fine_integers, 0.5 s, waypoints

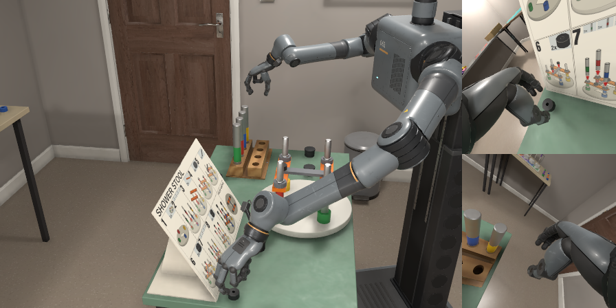R 430 -521 234, 0 -1 -100, 86 -51 0, 49, tips 17 14 124, 26 79 124, 6 80 125, -13 41 67. L 674 373 52, 0 0 -100, -86 -50 0, 47, tips 17 -15 123, 26 -79 125, 6 -79 125, -13 -40 66. Base. Camera 801 1314 916, -12 -88 -46, -99 15 -3
43003,-52132,23380,27269,15508,-97,4921,1683,1394,12357,2649,7910,12438,560,8020,12504,-1313,4054,6664,67437,37269,5205,-27207,15666,-49,4722,1676,-1486,12317,2642,-7852,12490,560,-7864,12457,-1309,-4005,6645,0,0,0

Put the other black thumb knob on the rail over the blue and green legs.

43005,-52135,23379,27269,15508,-98,4961,1682,1379,12357,2670,7958,12482,560,8005,12502,-1333,4060,6630,67526,37017,1842,-27254,15693,60,4798,1667,-1497,12317,2613,-7849,12492,560,-7826,12451,-1313,-4004,6655,0,0,3
